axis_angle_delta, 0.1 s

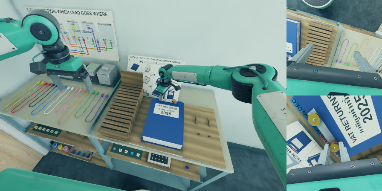R 714 -27 99, 0 0 -100, -89 46 0, 25. L 434 324 379, 0 0 -100, 0 100 0, 110. Base. Camera 135 14 680, 70 11 -70, 16 -99 0

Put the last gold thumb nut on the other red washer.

right position: 0.2 0.1 -0.1; rotation: 0.02 -1.00 0.04 0.5; gripper: 4.0
left position: 0.1 0.0 0.0; rotation: 0.61 0.79 -0.03 0.1
base: 0.0 0.0 0.0
